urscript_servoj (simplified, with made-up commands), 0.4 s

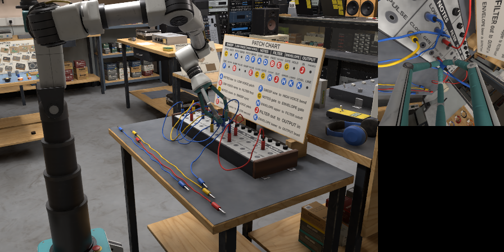R joints 100 19 -126 84 -108 83 -48, 608 -202 134, 28 -55 -79, 36 -70 62, 10, tips 0 -10 199, 12 5 199, -11 5 199. Torso joints 453. Base. Camera -19 -1448 607, 34 88 -34, 93 -37 -2
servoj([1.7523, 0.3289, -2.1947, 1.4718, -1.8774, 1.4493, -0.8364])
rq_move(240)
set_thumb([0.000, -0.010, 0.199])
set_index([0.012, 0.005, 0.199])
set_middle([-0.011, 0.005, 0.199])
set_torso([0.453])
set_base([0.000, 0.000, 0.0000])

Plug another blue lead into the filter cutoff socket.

servoj([1.7466, 0.3287, -2.1958, 1.4714, -1.8832, 1.4428, -0.8316])
rq_move(255)
set_thumb([0.000, -0.009, 0.198])
set_index([0.002, 0.003, 0.196])
set_middle([-0.001, 0.003, 0.195])
